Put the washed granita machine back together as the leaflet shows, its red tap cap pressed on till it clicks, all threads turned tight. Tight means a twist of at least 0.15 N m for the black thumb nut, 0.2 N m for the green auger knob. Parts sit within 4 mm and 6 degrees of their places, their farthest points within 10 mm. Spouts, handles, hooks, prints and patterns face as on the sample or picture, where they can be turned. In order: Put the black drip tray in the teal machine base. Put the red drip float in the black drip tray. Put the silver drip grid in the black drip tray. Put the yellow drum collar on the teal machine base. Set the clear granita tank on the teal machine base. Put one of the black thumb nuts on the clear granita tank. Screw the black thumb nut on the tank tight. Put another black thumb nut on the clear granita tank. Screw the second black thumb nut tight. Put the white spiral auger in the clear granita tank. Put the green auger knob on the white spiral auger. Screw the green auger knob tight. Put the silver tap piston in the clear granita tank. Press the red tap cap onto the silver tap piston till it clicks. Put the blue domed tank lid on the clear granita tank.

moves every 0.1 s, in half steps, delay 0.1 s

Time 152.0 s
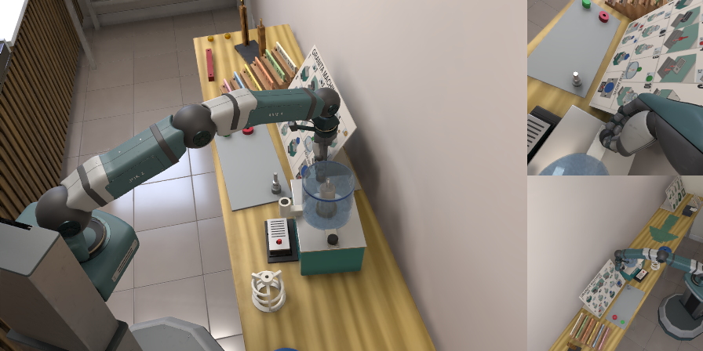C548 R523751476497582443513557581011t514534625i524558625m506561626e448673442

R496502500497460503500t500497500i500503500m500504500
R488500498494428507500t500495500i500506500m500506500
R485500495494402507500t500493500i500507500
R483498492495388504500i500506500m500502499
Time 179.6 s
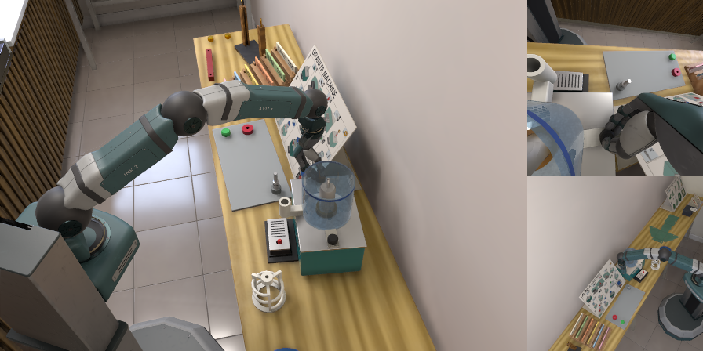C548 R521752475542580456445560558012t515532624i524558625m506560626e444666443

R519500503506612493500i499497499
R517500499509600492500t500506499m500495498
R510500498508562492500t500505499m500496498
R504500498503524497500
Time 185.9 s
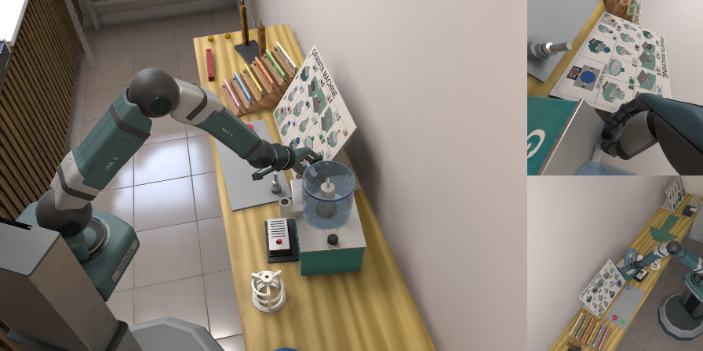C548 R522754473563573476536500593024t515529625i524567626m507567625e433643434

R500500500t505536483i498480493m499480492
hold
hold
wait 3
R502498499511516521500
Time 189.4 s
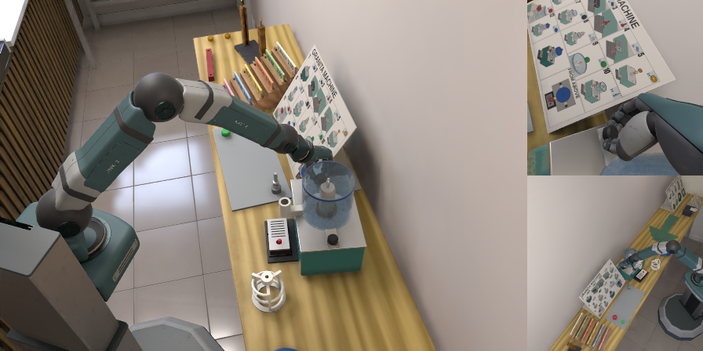C548 R523754473511598485578500562018t513531624i524564625m507563624e435645432

hold
R500496500509512505500
R502496499515522509500
R502496499512518508500
hold
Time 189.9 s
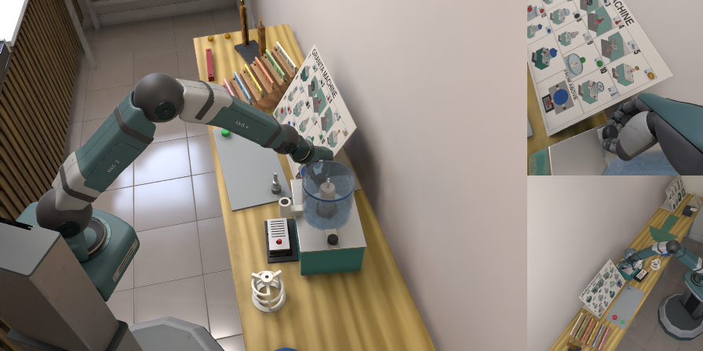C548 R523754473507599490584500555018t514531624i525564625m507563624e436645432

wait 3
R499496503t507519494i497489497m499492498
Rt499500500i500499500m500499500
Rt500498500i500502500m500502500
R498496501499498498500t501496500i501504500m500504500
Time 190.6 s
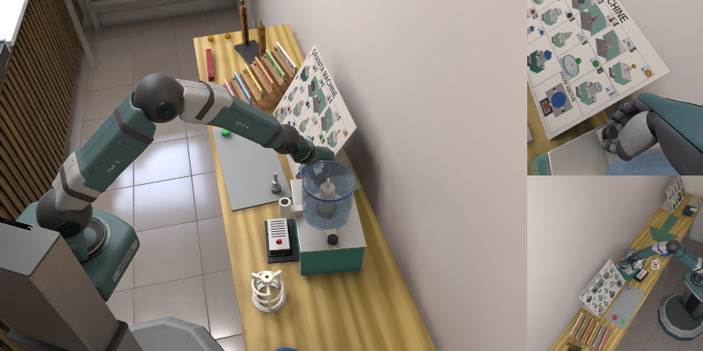C548 R523754473506599491584500554019t513530624i525564625m507564624e436645432

R496498502487478490500t502493500i500507500m500507500
R495500504474456479500t503494500i499506500m500508500
R493502505466444467500t502496500i499503500m500504501
R491504504465440458500t501499500i499500500m500500501
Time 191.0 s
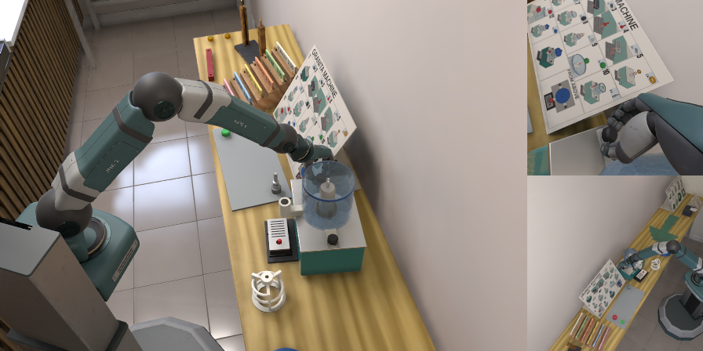C548 R523754473519596481572499570034t514523624i525571625m507572624e434644432

R487506501463440448500t500501500
R488506498464446441500t500505500i499495500m499495500
R491506499478466459500i500495500m500495500
R496504502490486482500i500495500m500495500
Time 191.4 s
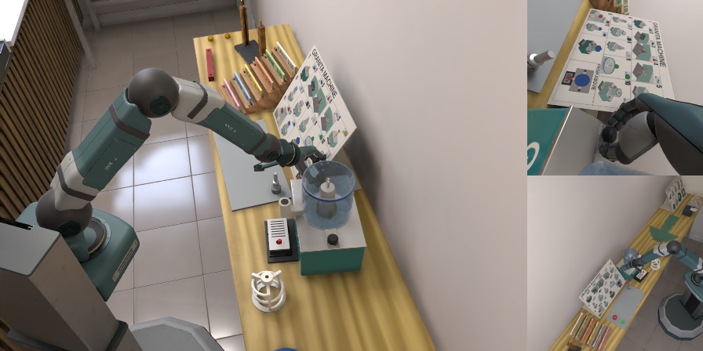C548 R522754473556579475541499591032t515523624i524570625m507570625e433643433

R500502500t500503500i500499500m500495500
Rt500503501i500501500m500500499
Rt500504499i499496499m500497499
Rt502518495i498488497m499490496
Rt503530487i497481494m499482493
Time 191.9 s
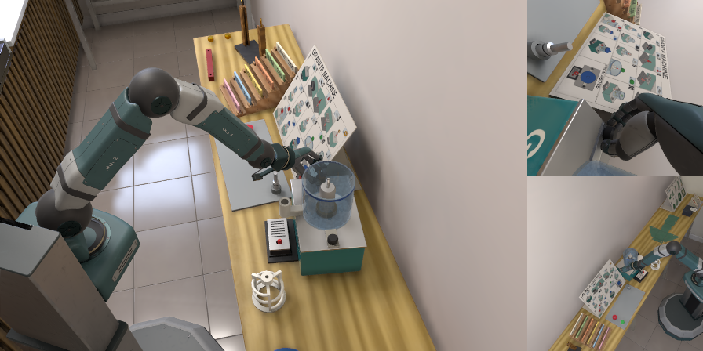C548 R522754473564573476536500593021t515530624i524565625m506565625e433643434

Rt504534485i497480493m499481492
Rt504534484i497479492m499481491
R502500499502504504500
R506498499511516521500i497480493
R508496499519532540500
R510494498523538544500
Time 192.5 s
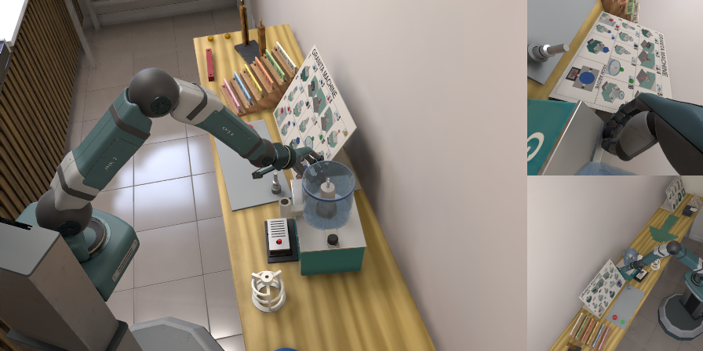C548 R522754474554580475543499590019t515530624i524563625m505564625e433643433

R509494496522538536500
R507496495516526522500
Rt508535484i498483494m500483494
hold
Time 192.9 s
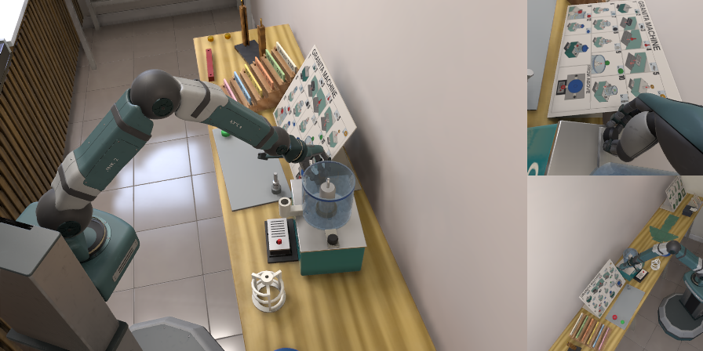C548 R522754474531592477560500580018t511530624i524562625m505563624e434643433

hold
hold
R502496495506510508500
R504496494510518513500
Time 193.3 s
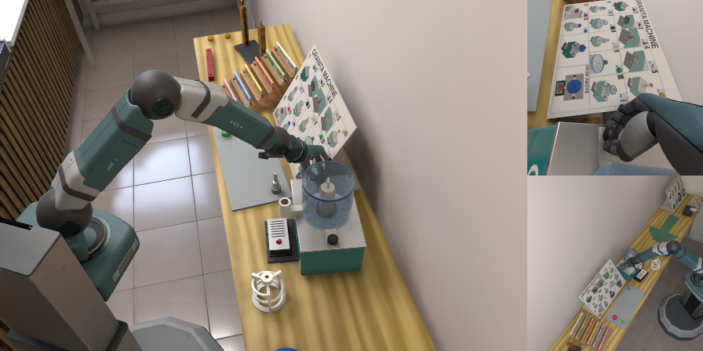C548 R523754474530593477562499579018t512530624i525561625m505563625e434643433

R504496494508516509500
Rt510535484i495483493
R500496496501502502500
hold
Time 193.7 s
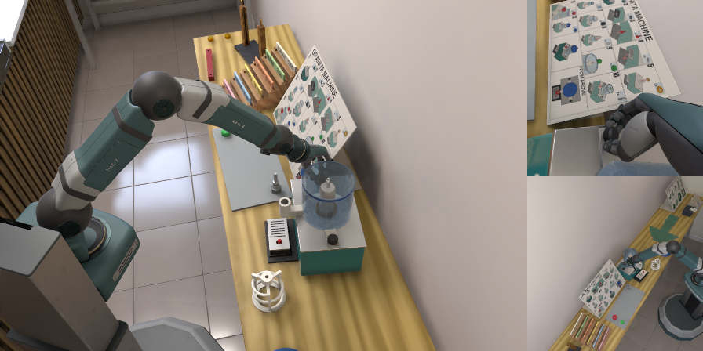C548 R523754474523595480568499573017t511530623i525561625m505563625e435644433

Rt512536484
R501496493
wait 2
R502496495502506504500
R502496495505510507500t513536483
hold
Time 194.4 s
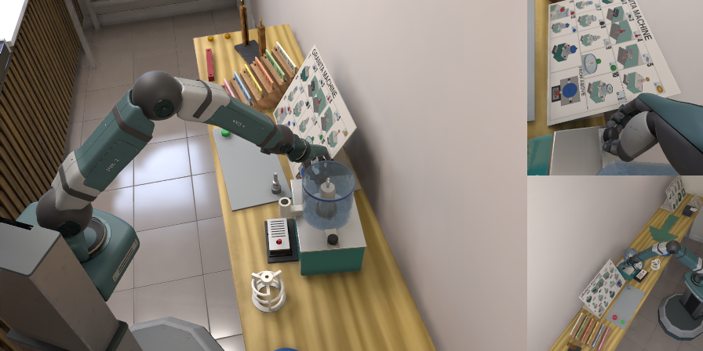C548 R523754474521596480569499572018t511530624i524562625m505562625e435644433

R502496495502504504500
hold
hold
hold
R502496495503506503500
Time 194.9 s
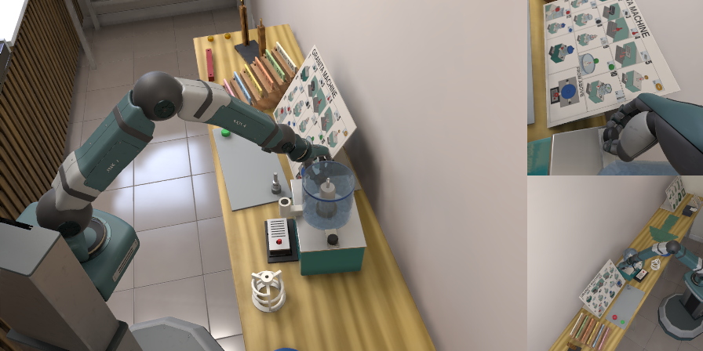C548 R523754474519596481571500570018t511530624i523562625m505562625e435644433

R502496495507512506500t514537482i497482492m500485493
hold
hold
hold
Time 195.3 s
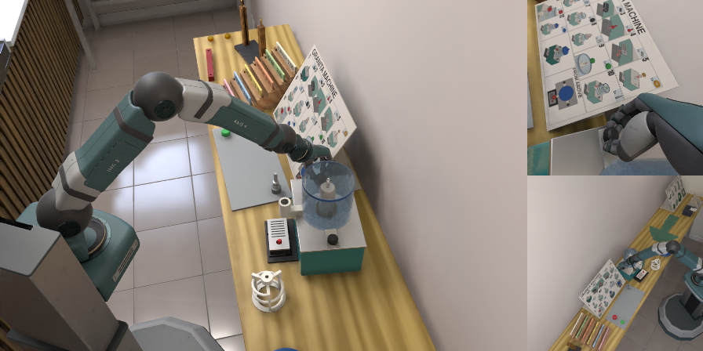C548 R523754474516597483574500567018t511530624i524562625m506562624e435644432

hold
Rt515537482
hold
hold
R500496496503506503500
R502496495507512506500t516537482
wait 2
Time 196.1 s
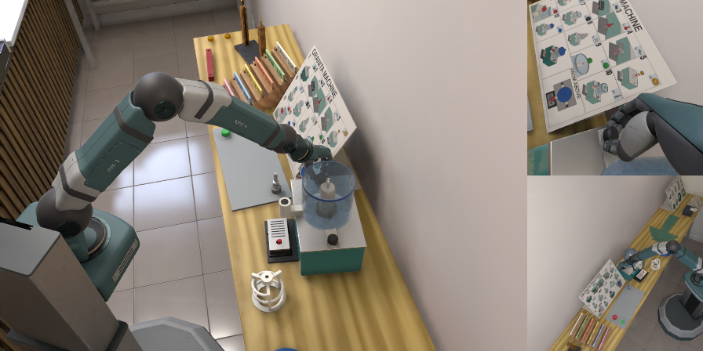C548 R523754474513598485577500564018t512530624i524562625m506562624e435644432

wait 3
Rt509520494i498490497m500492498
Rt499500500i500499500m500499500
R498494496t500498500i500502500m500502500
Rt500496500i500504500m500504500
Rt502493500i500507500m500507500
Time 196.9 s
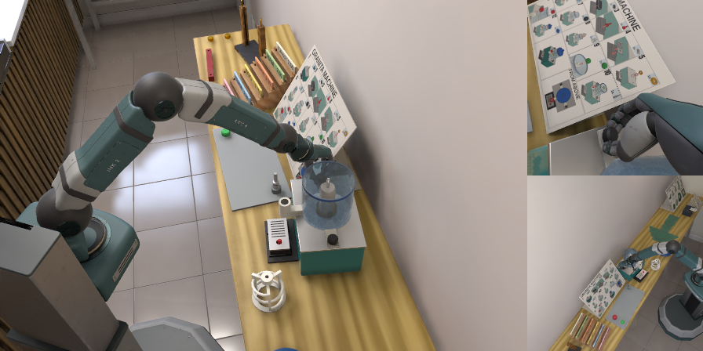C548 R523754474513598485577499563023t511527624i524564625m506565625e435644432

Rt503494500i500508500m500507500
Rt503497500i500504500
Rt502500500i500501500m500501500
hold
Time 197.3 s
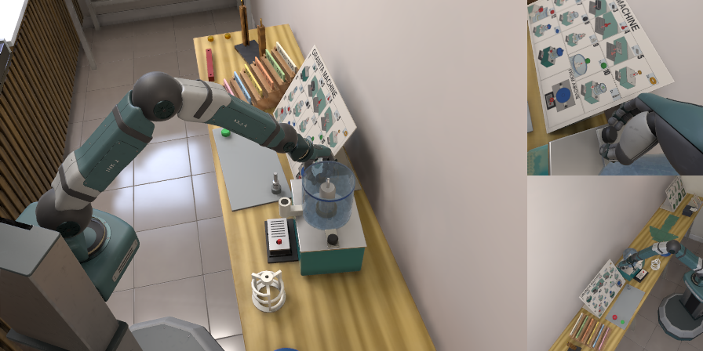C548 R523753473513598485578500563034t514522624i524571625m506571625e435644432

Ri500499500
hold
R500496500t501501500
R500488500t501496500i500504500m500504500
R500472500
R496460500i500504500
R471456497501502502500
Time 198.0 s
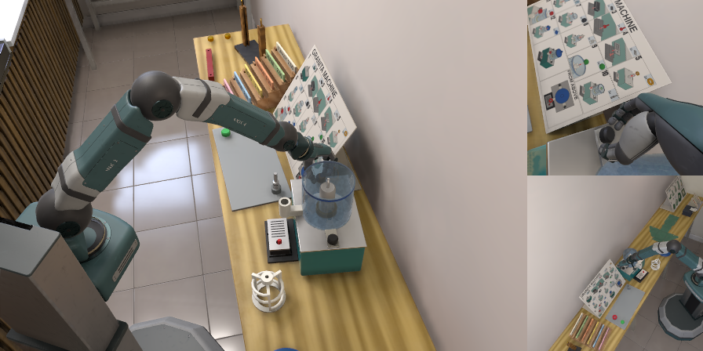C548 R523751473513598485578500563038t515520624i524573625m506573625e434643431

R443460494503502503500
R418468487504504505500
R405476482504504505500
R398486476507506506500
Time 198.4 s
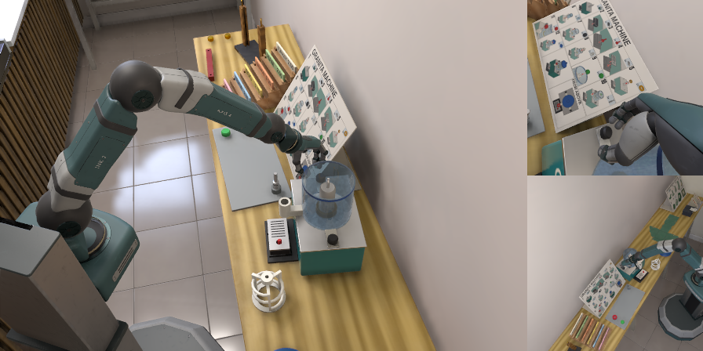C548 R513743472511599487579499562041t515519624i524575625m506575625e426634429

R393490469507508506500
R394496460508512508500
R399498447508516508500
R407504431509522507500
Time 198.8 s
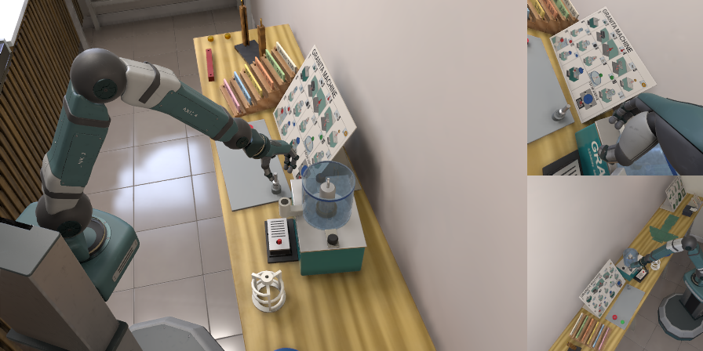C548 R488740464506600492583499556041t515519624i524575625m506575625e409622421

R418508415509528507500
R437512398512536508500
R459516387511542506500
R481520380511546506500
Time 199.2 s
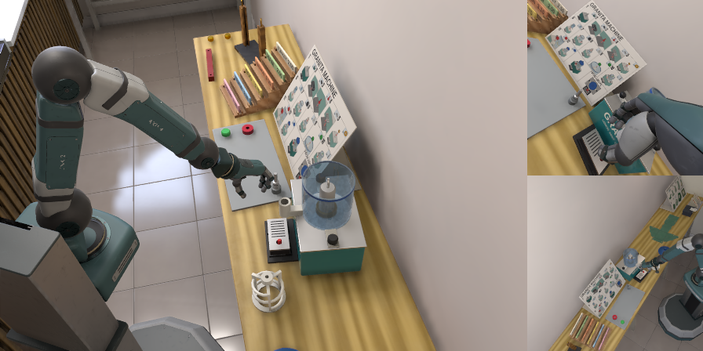C548 R474742449502600499591499540041t515519624i524575625m506575625e401618415

R502522377509548505500
R517522377508548503500
R529526379507546501500
R540530379508546499500
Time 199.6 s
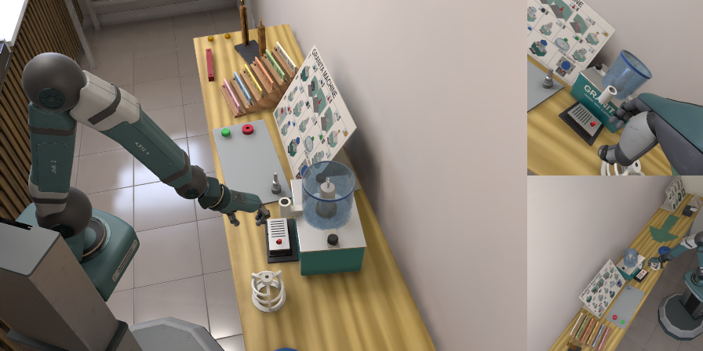C548 R473746424500600508600500504041t515519624i524575625m506575625e403618408

R546534383506544499500
R542536400504534498500
R534536422504524498500
R521530452501514497500
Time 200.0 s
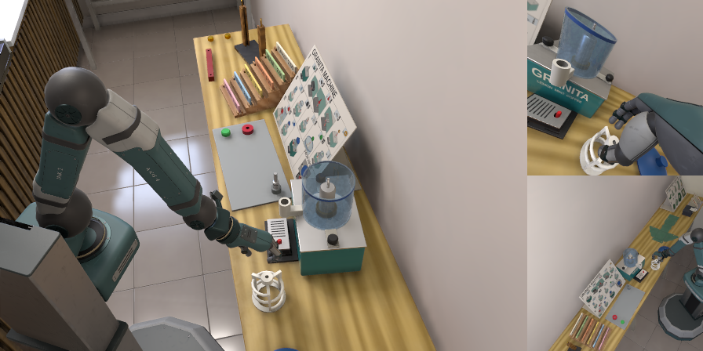C548 R480752406502599512598500479041t515519624i524575625m506575625e412621403

R511522474500508500500
R503512488
hold
hold
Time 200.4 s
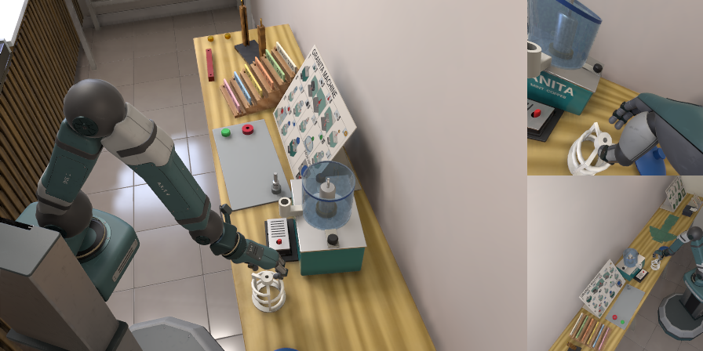C548 R483757399504599513596500472041t515519624i524575625m506575625e418624400

hold
hold
R499510498
R498522496
R498532496
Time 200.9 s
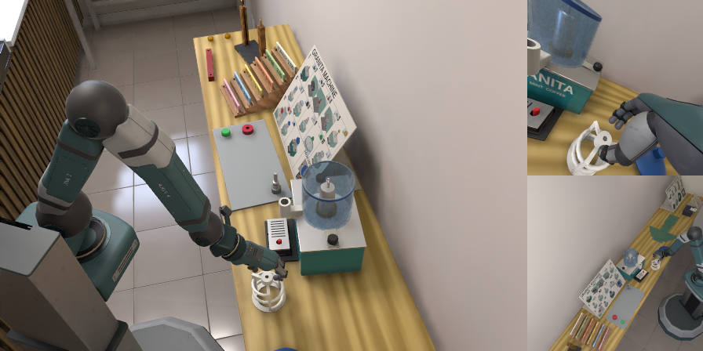C548 R483759399504599513596500472041t515519624i524575625m506575625e418625400

R499532498
R500526500
R500516500
hold
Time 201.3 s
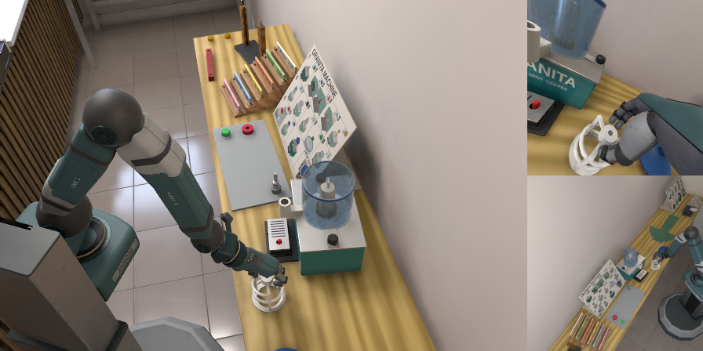C548 R483765399504599513596500472041t515519624i524575625m506575625e425629399

hold
Rt500505500i500495500m500495500
hold
Ri500495500
Rt500504500i500495500m500495500
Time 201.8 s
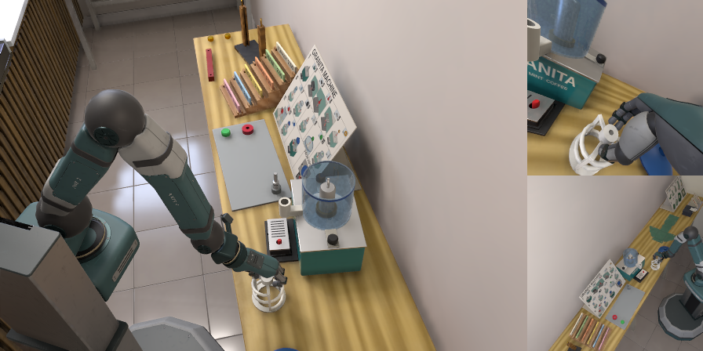C548 R483765398504599513596500472035t515522624i524571625m506571625e425629399

Ri500495500m500495500
Rt500503500i500495500
Rt500503500i500495500m500495500
Rt499500500i500499500m500495500
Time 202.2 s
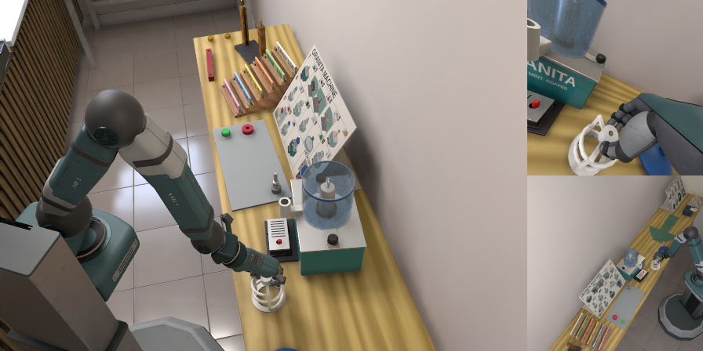C548 R483765398504599513596500472026t516525624i524566626m506566625e425629399

Rt500499500
Rt500503499i499497499m500499499
Rt501512497i499493498m500497498
Rt501514497i499493498
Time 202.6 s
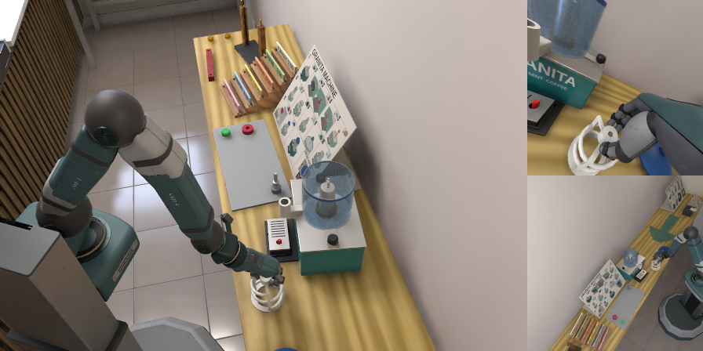C548 R483765398504599513596500472025t515524624i524565626m506563625e425629399

Rt501514497i499492498m500495498
Rt501514497m500494498
R500500500i499491498
Rt502515497
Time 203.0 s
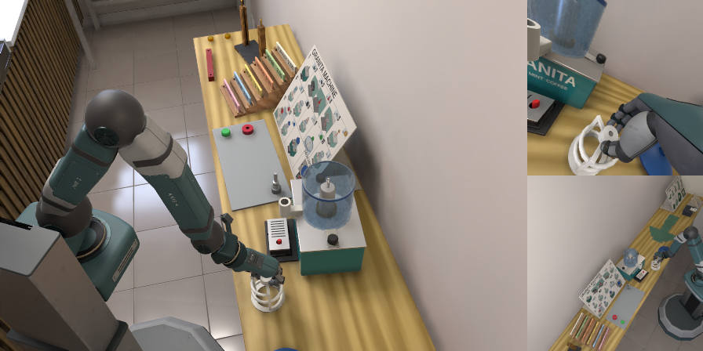C548 R483765398504599513596500472022t515527624i524564625m506563625e425629399

Rt502515496
Rt503516496m499493497
R500496500i498491497
R500488500t503516495i498490497
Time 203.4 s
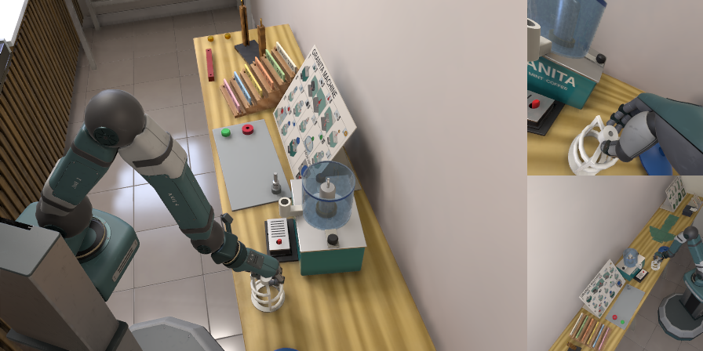C548 R483765398504599513596500472022t515527624i524564626m506563625e425629399

R500472500t502517495
R500456500
R501438502
R502424504
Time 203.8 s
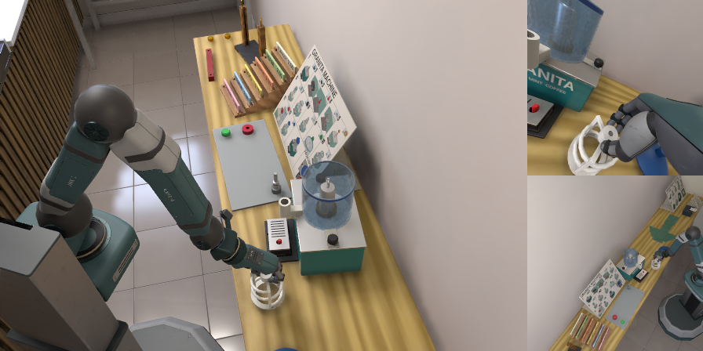C548 R483760398504599513596500472021t515527624i524564626m506562625e420626400

R505412507500498500500t503518494i498489496m500493497
R508404508t503519494i498488496
R512400512500496500500
R514396518500494500500
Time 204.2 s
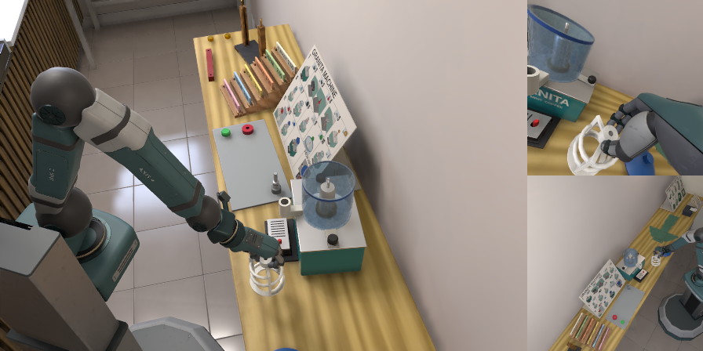C548 R484740400504599513596500473021t515528624i524564626m506562625e399616402

R521394524500494500500
R526392530500492500500
R534394538500490500500
R540400544500490500500
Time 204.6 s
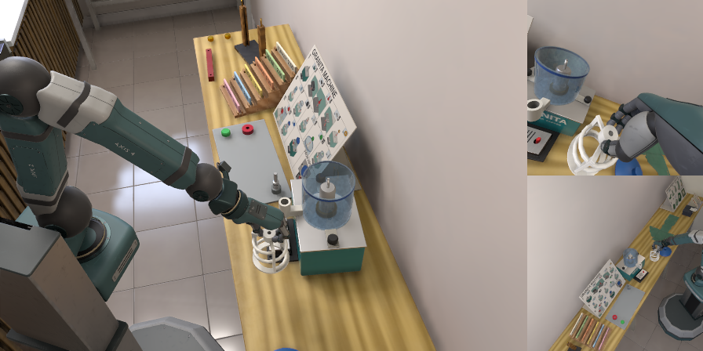C548 R487720404503599513597500477021t515528624i524564626m506562625e388614404

R546408552500488500500
R551416559500486500500
R556426565500486500500
R561438572502486499500
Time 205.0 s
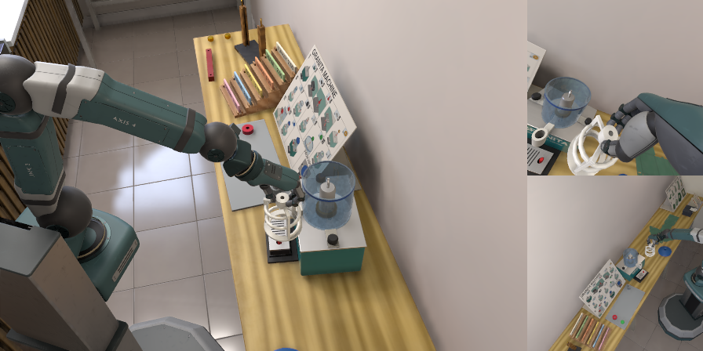C548 R496701414502599513599500486021t515528624i524564626m506562625e386614405

R567450576502486499500
R569462579500486500500
R569478581500486500500
R569494581502486499500
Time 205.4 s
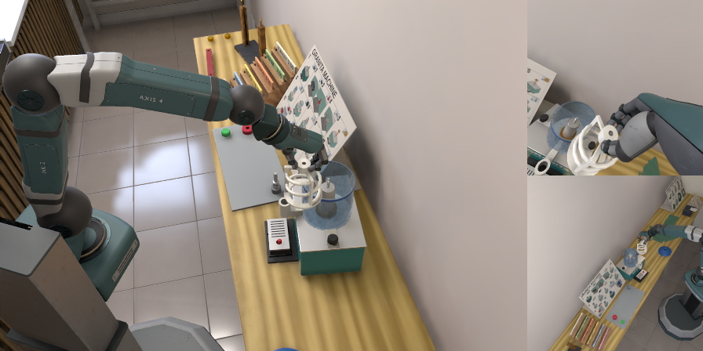C548 R511689430500599513600500498021t515528624i524564626m506562625e400617408

R568520578501488497500
R559546568501490497500
R536578543
R515600520
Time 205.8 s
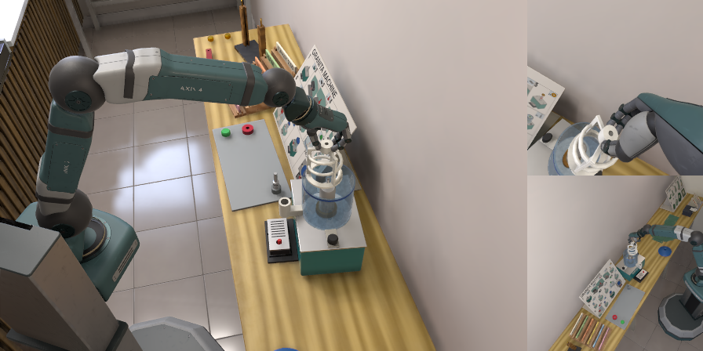C548 R523693444499599513600500505021t515528624i524564626m506562625e411621413

R502602504
R498588501500500500500
R498560501t503517495m500494498
R499534498t503513497i499490497m501496499
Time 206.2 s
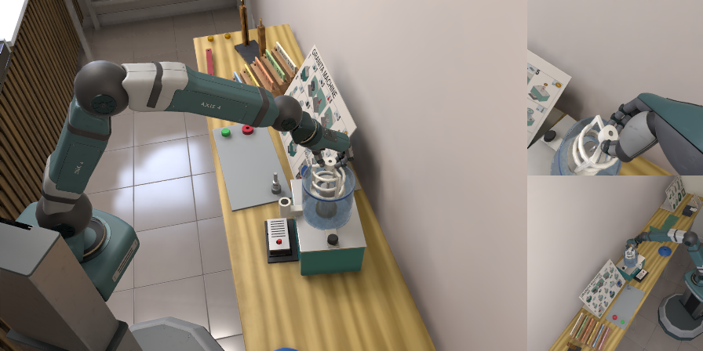C548 R525714446499599513600500506021t515528624i524564626m506562625e419626415

R499514498
hold
R500500500
hold
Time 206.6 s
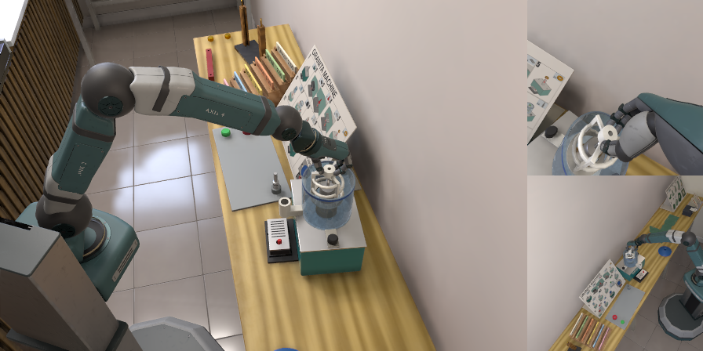C548 R525717446499599513600500506021t516527624i525564625m507562625e420627415

hold
R497508499499498498500
R497516499497496499500
R499522498497496499500
R499522498
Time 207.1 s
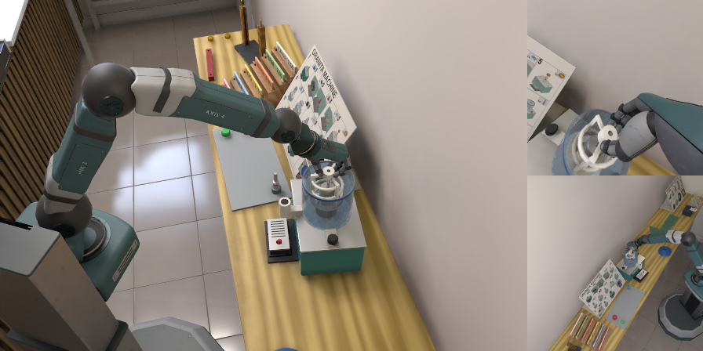C548 R525719446500599512600500508021t516527624i525564625m507562625e420627415

R499516498499498498500
R499510498
hold
hold
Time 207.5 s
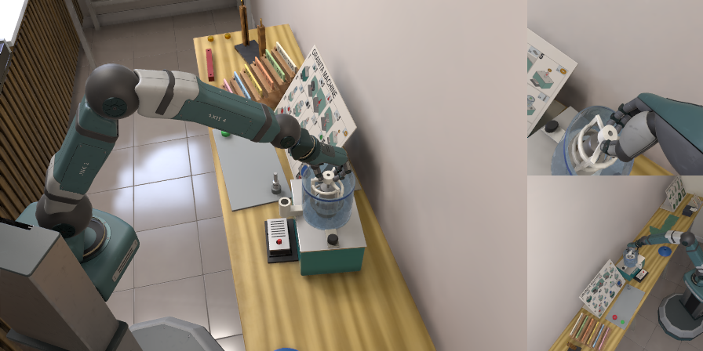C548 R525723445500599511600499509021t516527624i525564625m507562625e422628416

hold
R500510500t502512497i498492498m499497499
R500520500t502510498m499498499
R500528500t502509498i498493498
R500528500m500498499
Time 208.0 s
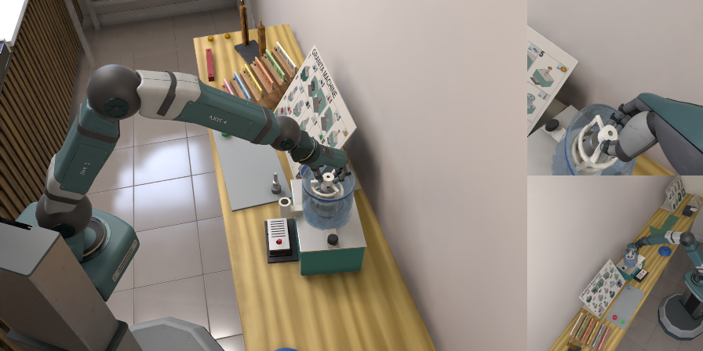C548 R525725445500599511600499509022t516527624i524565626m506562625e423628416

R500522500t502509498
R500512500501502502500t502508498m501499500
R499506498505508502500
R499502498512516502500i499493498
